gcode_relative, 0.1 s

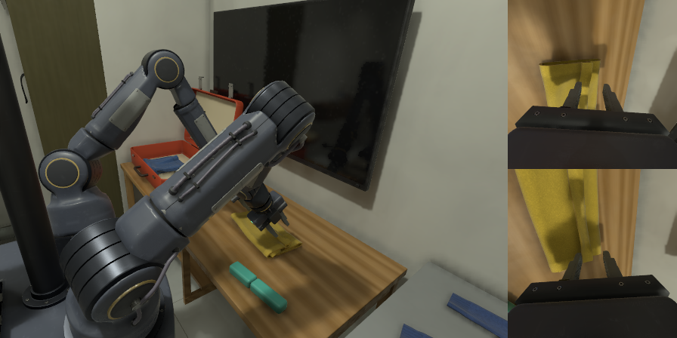R 554 -49 76, 57 -6 -82, 81 -8 58, 40. L 579 122 75, 57 -10 -82, 81 -14 57, 40. Base. Camera 14 -563 581, 58 71 -39, 79 -61 6

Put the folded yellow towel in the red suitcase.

T1 G91 G1 X-1.5 Y1.0 Z-1.7 A-0.1 B-1.0 C0.1 S40.0
T2 G91 G1 X-1.7 Y-0.1 Z-1.6 A-0.1 B-1.4 C-0.2 S40.3
